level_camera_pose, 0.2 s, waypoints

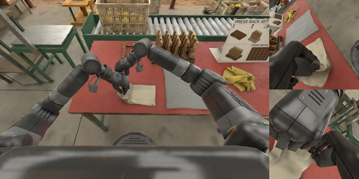R -66 486 381, 0 100 0, -100 0 -1, 0, tips 12 49 120, 22 56 125, 3 58 126, -13 51 122, -28 53 109. L -66 485 285, 0 100 0, -100 0 -1, 0, tips 16 -42 125, 22 -55 127, 4 -49 126, -13 -47 122, -27 -49 109. Base. Head 0 57. Camera 1415, 0 85 53, 100 0 0
R483621345500600500400500499000t500500500i500500500m500500500r500500500l500500500 L484621321500600500400500499000t500500500i500500500m500500500r500500500l500500500 B500500500 E500500

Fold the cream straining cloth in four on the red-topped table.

R478624345500600500400500499000t508531480i497478489m501486493 L478624321500600500400500499000t506456471i497529485m502513492r500501500l500499500 E501500
